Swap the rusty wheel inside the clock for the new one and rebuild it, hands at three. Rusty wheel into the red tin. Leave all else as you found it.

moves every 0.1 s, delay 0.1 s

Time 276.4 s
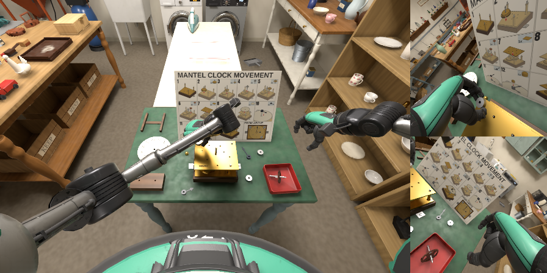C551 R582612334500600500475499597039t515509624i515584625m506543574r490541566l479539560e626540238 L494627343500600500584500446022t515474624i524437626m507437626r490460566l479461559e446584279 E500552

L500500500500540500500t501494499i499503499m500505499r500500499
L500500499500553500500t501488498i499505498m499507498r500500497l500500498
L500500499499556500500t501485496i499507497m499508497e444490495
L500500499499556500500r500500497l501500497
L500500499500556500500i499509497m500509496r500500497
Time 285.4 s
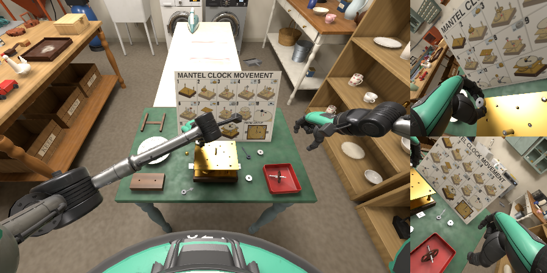C551 R582612334499600501474499597039t515509624i515584625m506543574r490541566l479539560e626540239 L494628344500600500523500403018t516470624i524439625m506437625r490460562l479460556e422582278 E500552

L499500500500557500500t499488497r500500497l500500498
L499500500500556499500l500499498e464473503
L499500500499554499500t498488496r500499498l500499498
L499500500499551499500
L499501500499549499500
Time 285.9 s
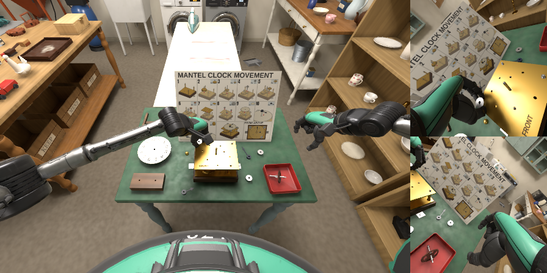C551 R582612334500600501474499597039t515509624i515584625m506543574r490541566l479539560e626540239 L494628343499600500433499425018t515470624i524439625m507437625r490460558l479459553e407570280 E500552

L499500500500547499500i499506498r500499499l500499499e503482516
L499500501500548500500
L499500501499549500500
L499500501499551500500r499499499
L500500501499554499500
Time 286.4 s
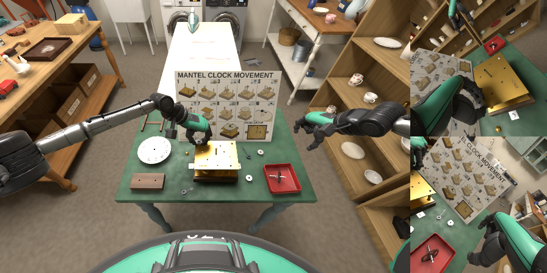C551 R582612334500600501475499597039t515509624i515584625m506543574r490541566l479539560e626540239 L494628343499600500400499500017t515470624i524439625m507437625r490459557l478458552e415565288 E500552

L500500501499551499500t499491498i499504499m499504499r500499499
L500499501500534500500t500497500i500501500m500501500r501500500
L500499500500510500500t500501500i500499500m500499500
L500500500500480501500t500501500i500499500m501498500r500501501
L500500500500457500500t499502500i500498500m500498500e460505483
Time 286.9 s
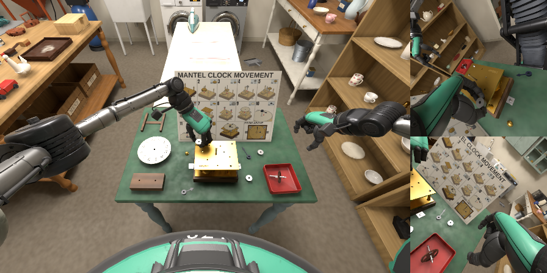C551 R582612334499600500475499597039t515509624i515584625m506543574r490541566l479539560e626540238 L494627343500600500414500550020t516472624i524438625m506436625r491458557l478458551e424564293 E500552

L499500500501447500500i500497500m500497500
L499500500501446499500t500503500i500496500m500496500
L500500500500450499500t500502500i500496500
L501500500500453499500e480506484
L501500500500454500500
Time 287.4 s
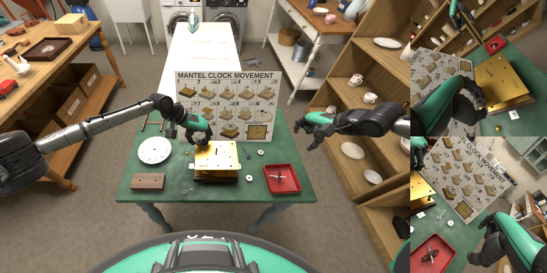C551 R582612334500600501474499597039t515509624i515584625m506543574r490541566l479539560e627540239 L494628344500600499406500466028t515475624i524433625m507432625r490459557l478458551e407565283 E500552

L501501499501453500500i500498500r500500502l500501502
L500500500501452500500
L500500501501449500500l501502502
L501500501500445500500r500500502l500500502
L501500501500443501500i499500500r500502503l501501504
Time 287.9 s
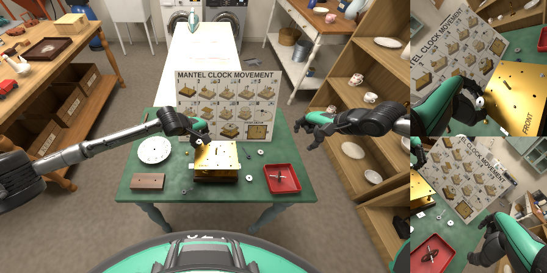C551 R582611334500600501475499597039t515509624i515584625m506543574r490541566l479539560e627539239 L494627344501600500463500407029t515475624i524431625m507431625r490459559l479460554e412575278 E500552

L500500501500442501500r500502503e546521504
L500500500501443501500r500501503l500501504
L500500500500443502500t500497500i500503500m499503500r500499504l500500503
L500500499499443502500t500495500i500504500m499505500l500500502
L500500498499448501500i500504500e555501506
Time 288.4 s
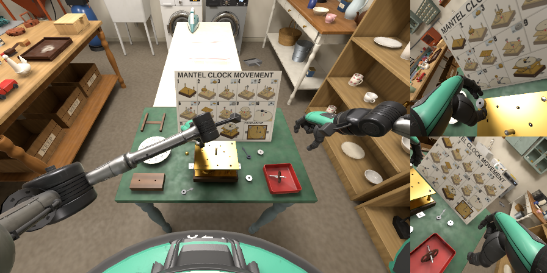C551 R582612334500600501475499597039t515509624i515584625m506543574r490541566l479539560e626539239 L494627344502600500557499418027t515474624i524433625m506433625r490460564l479461559e437584280 E500552

L500500498499467501500t500501500i500505500m500505500
L500500499499486502500t500502500i500504500m500505500
Li500505500m501500500
Li500505500
Lt501496500i500501500m500503499
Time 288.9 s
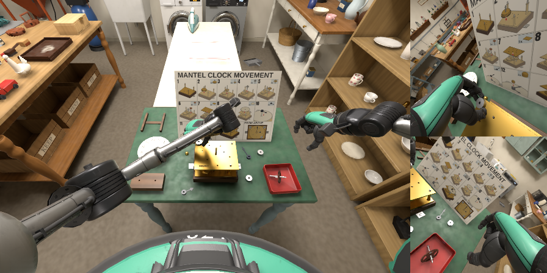C551 R582612334500600500475499597039t515509624i515584625m506543574r490541566l479539560e626540239 L494627344500600500585500447022t515474624i524439626m506437626r490460566l479461559e446583281 E500552

Lt501490498i499503498m499506498r500500498l500500498
Lt501488497i499504498m499507498r500500497l501500497
Lt501488497i499506498
Lt501492498i499505499r500500497l501499497
L500500500500514499500r500500497
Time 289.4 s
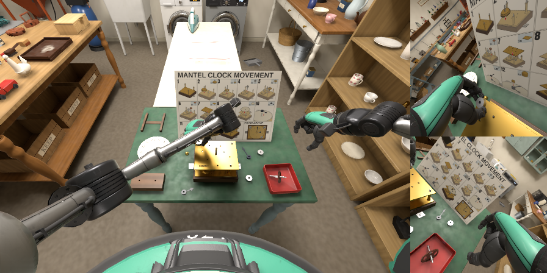C551 R582612334499600500475499597039t515509624i515584625m506543574r490541566l479539560e626540239 L494628344500600500584500446018t515471624i524439625m506438626r491460562l479461556e446583281 E500552

L500500500500535499500l500500498
L499500499500550500500t500492498r499500497l500500498e447497496
L500500499500555500500t500490497i499505498l500500498
L500500500500556500500t499489497i499506498m500506497r500499497l500499498
L500500500499556500500t499488497i499507498m500507497r500499498l500499498
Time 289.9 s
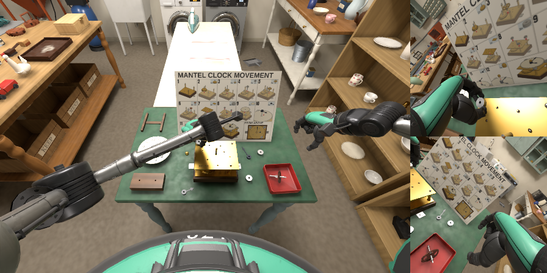C551 R582612334500600501474499597039t515509624i515584625m506543574r490541566l479539560e627540239 L494628344500600500521500402017t516471624i524439625m506439625r490460558l479460553e423581279 E500552

L500500499499556500500r500499498e454477498
L499500499499556499500r500499499l500499499
L499500499499555499500t498488496l500499499
L499501499499552499500
L499501499499549499500r499499499e491474514
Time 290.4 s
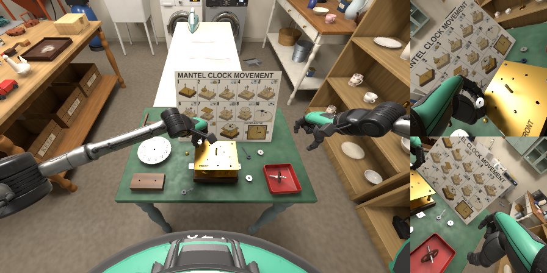C551 R582612334500600500474499597039t515509624i515584625m506543574r490541566l479539560e626540238 L494628343499600500439499421017t516471624i524439625m506438625r490458557l478458551e407569280 E500552

L499501500499546499500
L499500501499545500500
L499500500499547500500t499488497i499505498r500499500
L499500500499550500500
L499500501499552500500
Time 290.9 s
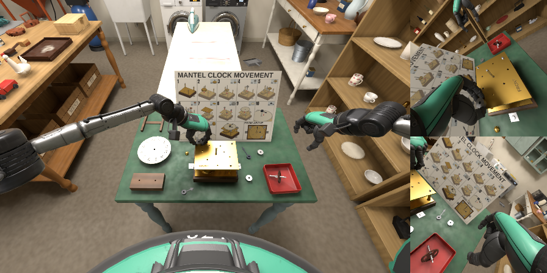C551 R582612334500600501475499597039t515509624i515584625m506543574r490541566l479539560e626540239 L494628343499600500400499491017t515471624i524439625m506439625r490457556l478458551e413563288 E500552

L499500501499554500500t499489497
L499499500499543500500t499495499i500503499m500503499
L500499500499523500500t500501500i500501500m500499500
L500500501500494500500t500501500i500499500
L499500501500467501500t500501500i500498500m500498500e467502488
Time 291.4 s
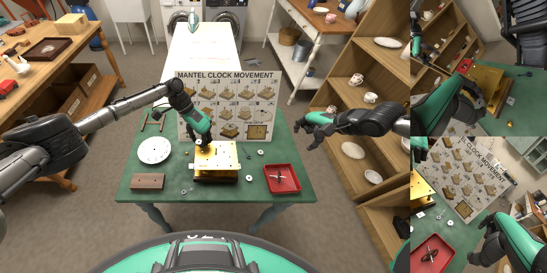C551 R582612334500600500475499597039t515509624i515584625m506543574r490541566l479539560e626540238 L494628343500600500416500554019t515473624i524439625m506438625r490457556l478458551e426562294 E500552

L498500500500451500500t499501500i500497500m500497500
L499500500500447500500t500503500i499496500m500496500
L500500500500448499500i499496500m500496500
L501500500501451499500t500501500e476510478
L501500499501453500500m500499500
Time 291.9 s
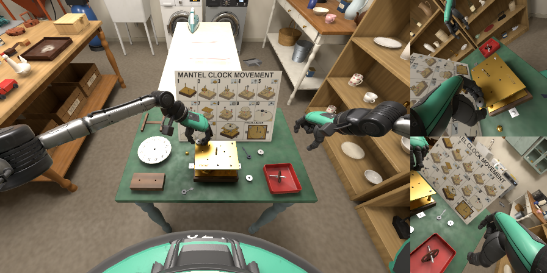C551 R582611334500600501474499597039t515509624i515584625m506543574r490541566l479539560e627539239 L494627344500600499403500475027t515475624i523433625m506433625r490457556l478458551e408564284 E500552

L501500499501453500500i500498500m500498500r500501501l500501501
L500500500501452500500
L500500501501449500500r500502503l501502502
L501500501501446500500i501499500r500500502l501501502
L501500501501443500500t501500500r500501502l501501502
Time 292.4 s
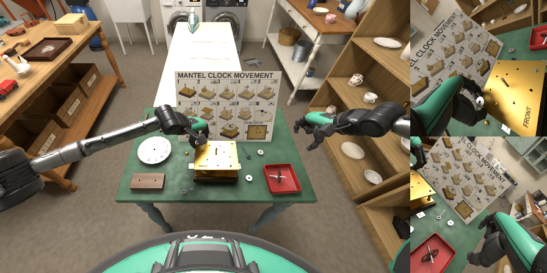C551 R582612334500600501474499597039t515509624i515584625m506543574r490541566l479539560e626540239 L494628343500600499454499411029t514475624i523432625m506431625r490459558l478460552e410574278 E500552

L501500500501443501500r500500502
L500499501501443501500t501501500l500500502
L500499500500443501500t501500500i500499500r500501504l500501505e555515506
L500500500500442501500t500496500i500504500m501505500r500501506l500501505
L500500500500443502500
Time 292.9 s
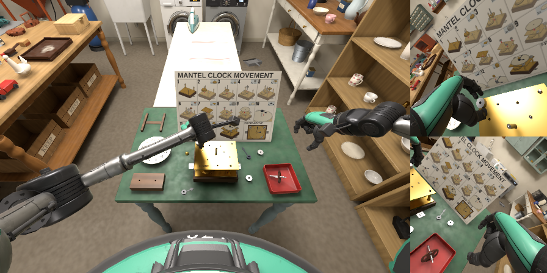C551 R582612334500600500475499597039t515509624i515584625m506543574r490541566l479539560e626540239 L494628344502600500557499418028t515475624i524431625m506431625r490460563l478461558e434584279 E500552

L501500498500457502500m500505500
L501499498500478502500t500501500i499504500m500505500
L500500499500493501500i500504500m499500500
hold
L499500500500514500500t500498500i500499500m500502499e485499501
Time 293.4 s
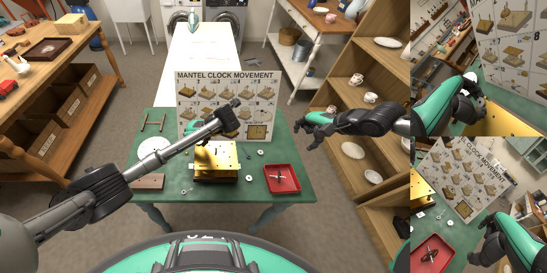C551 R582612334500600500475499597039t515509624i515584625m506543574r490541566l479539560e626540239 L494628344500600500584500446022t515473624i524437625m506436626r490460566l478461559e446584279 E500552

L500500500499535500500t501493499i499501500m500505499r500500499l501500499
L499500500499550500500t501487497i499504499m500507498r500500497l501500497
L499500499500555500500t501486496i499506498m500507497e443493496
L499500499500556500500t500486496i499506498m500508497r500500497
L499500500500557500500i499506498r500500497l501499497
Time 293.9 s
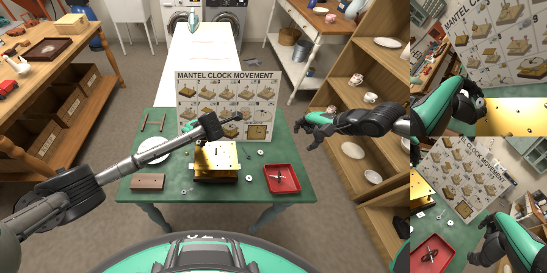C551 R582612334499600501474499597039t515509624i515584625m506543574r490541566l479539560e626540239 L494628344500600500531500405018t517470624i524438625m506437625r490460563l479461557e423581279 E500552

L500500500499557500500t498488496
L499500500499556499500r500500497e461474501
L499500500499554499500m500508497r500500497l500500498
L499500500499552499500
L499500500499549499500
